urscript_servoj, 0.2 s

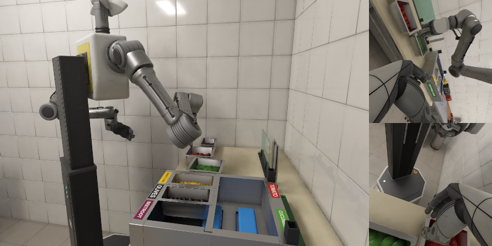R joints 12 42 -36 134 59 -100 -54, 377 -217 126, 15 -29 -95, -44 84 -33, 28, tips 15 29 134, 26 73 136, 7 73 135, -11 43 71. L joints -38 28 -33 138 87 -60 33, 100 -16 214, -55 -80 24, -68 59 43, 104, tips 9 10 133, 25 -112 135, 6 -113 135, -11 -113 131. Torso joints 904. Base. Camera -319 -1154 490, 58 79 -21, 81 -59 -1
servoj([0.2028, 0.7315, -0.6335, 2.3394, 1.0240, -1.7397, -0.9391]) # right
rq_move(186) # right
set_thumb([0.015, 0.029, 0.134]) # right
set_index([0.026, 0.073, 0.136]) # right
set_middle([0.007, 0.073, 0.135]) # right
set_ring([-0.011, 0.043, 0.071]) # right
servoj([-0.6675, 0.4875, -0.5798, 2.4150, 1.5100, -1.0447, 0.5815]) # left
rq_move(0) # left
set_thumb([0.009, 0.010, 0.133]) # left
set_index([0.025, -0.112, 0.135]) # left
set_middle([0.006, -0.113, 0.135]) # left
set_ring([-0.011, -0.113, 0.131]) # left
set_torso([0.904])
set_base([0.000, 0.000, 0.0000])

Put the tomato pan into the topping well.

servoj([0.3507, 0.6841, -0.8079, 2.2672, 0.9682, -1.7360, -0.9626]) # right
set_thumb([0.015, 0.028, 0.135]) # right
set_index([0.025, 0.073, 0.136]) # right
set_middle([0.006, 0.073, 0.135]) # right
servoj([-0.6677, 0.4883, -0.5795, 2.4180, 1.5091, -1.0450, 0.5841]) # left
set_torso([0.903])
set_base([0.000, 0.000, 0.0004])
